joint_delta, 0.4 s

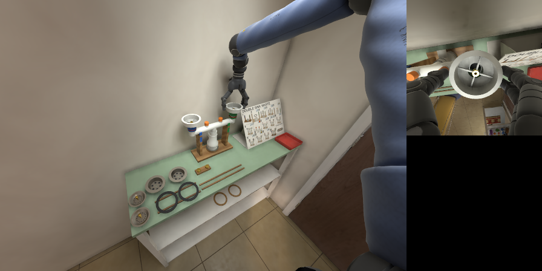R joints 130 24 -146 80 -58 41 -138, 914 -318 323, 0 0 -100, 15 -99 0, 109, tips 0 -67 176, 15 65 178, -15 65 178. Torso joints 731. Base. Head -8 38. Camera 143 -17 719, 78 -10 -62, -13 -99 0

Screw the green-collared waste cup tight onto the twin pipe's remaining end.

R493507517497480488498488t500506500i500491500m500496500 E501500
